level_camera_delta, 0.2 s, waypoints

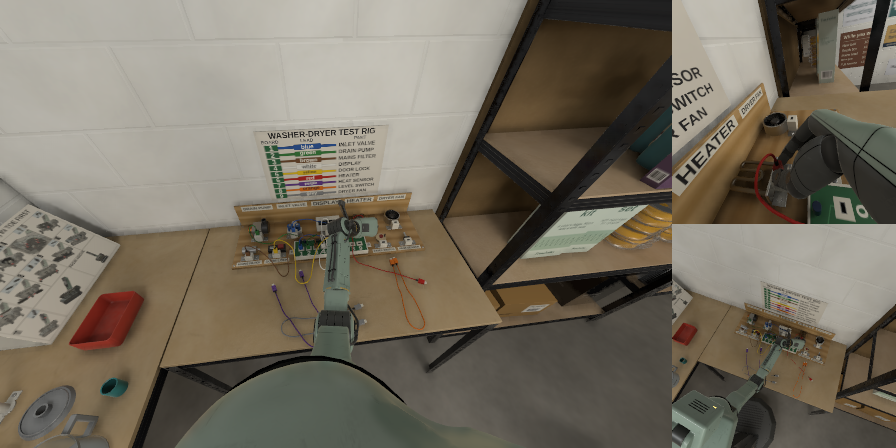R 125 738 718, -4 72 69, 100 4 3, 2, tips 20 41 148, 22 70 149, 8 54 76, -14 52 67. Base. Head -17 46. Camera 1627, 0 72 70, 100 0 0

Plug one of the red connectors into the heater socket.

R500502500500500500498t502520493i503479492m500499500r499500500 B500500500
